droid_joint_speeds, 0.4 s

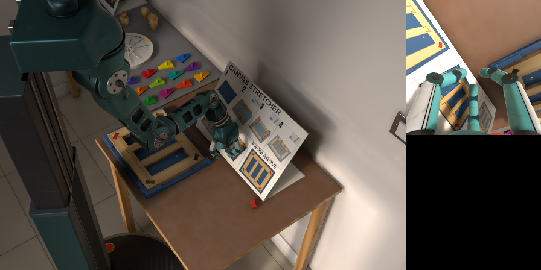R joints -44 15 69 -39 -75 -98, 408 228 63, -1 0 -100, -87 50 1, 30, tips 0 -23 153, 20 12 153, -21 12 152. Torso joints 827. Base. Camera 244 -859 1457, 5 64 -76, 100 -8 0

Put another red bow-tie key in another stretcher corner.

[0.66, -0.19, 0.27, 0.22, 0.45, -0.78, 0.80, 0.000, 0.000, 0.000, 0.000, 0.000, 0.000, 0.000, 0.000, 0.000, 0.000, 0.000, 0.000, 0.000]
